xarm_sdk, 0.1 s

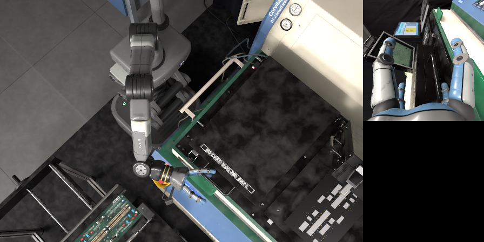R 566 -248 436, 91 41 -4, -32 63 -71, 126, tips 0 -73 123, 72 0 123, 0 72 123, -72 0 123. Camera 583 -391 1658, -19 20 -96, 73 69 0
arm.set_servo_cartesian([566.0, -248.4, 436.2, -93.2, 44.5, -67.9])
arm.set_gripper_position(850)
arm.move_thumb(0.0, -72.8, 123.1)
arm.move_index(72.5, 0.0, 123.2)
arm.move_middle(0.0, 72.3, 123.2)
arm.move_ring(-72.4, 0.0, 123.3)

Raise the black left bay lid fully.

arm.set_servo_cartesian([566.5, -252.2, 453.7, -93.2, 44.5, -67.9])
arm.set_gripper_position(846)
arm.move_thumb(0.0, -72.5, 123.2)
arm.move_index(72.3, 0.0, 123.3)
arm.move_middle(0.0, 71.9, 123.2)
arm.move_ring(-72.3, 0.0, 123.3)
